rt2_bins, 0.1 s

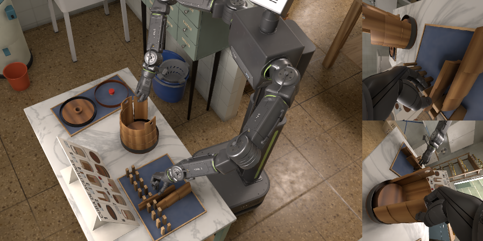R 512 -182 206, 40 -10 -91, 35 93 5, 1, tips 13 32 104, 20 45 106, 5 46 105, -9 36 47, -18 35 42. L 578 238 101, 49 35 -80, -16 94 31, 21, tips 12 -22 105, 20 -56 105, 5 -56 105, -9 -34 55, -18 -33 50. Base. Camera 836 906 1637, -26 -52 -82, -92 38 6

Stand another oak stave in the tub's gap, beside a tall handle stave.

0 130 128 127 129 129 127 255 128 128 128 128 128 128 128 128 128 128 128 128 128 128 128 128 128 126 128 128 128 188 128 128 128 128 128 128 128 128 128 128 128 128 128 128 128 128 128 128
